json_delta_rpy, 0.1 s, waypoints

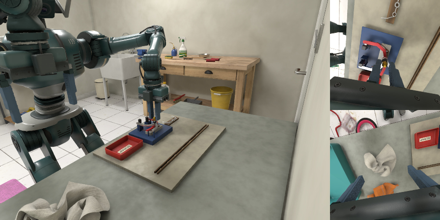R 476 -250 266, 0 0 -100, 0 100 0, 110. L 473 133 98, 0 0 -100, 100 3 0, 20. Base. Camera 922 -445 413, -53 77 -37, 83 56 -3

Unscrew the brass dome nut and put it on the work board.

{"right": {"position": {"x": 0.2, "y": 0.0, "z": -0.2}}, "left": {"position": {"x": -0.6, "y": 0.2, "z": -1.2}, "rotation": {"roll": 0.0, "pitch": 0.1, "yaw": -0.6}}, "base": {"forward": -0.2, "left": 0.1, "turn_left": 0.0}}
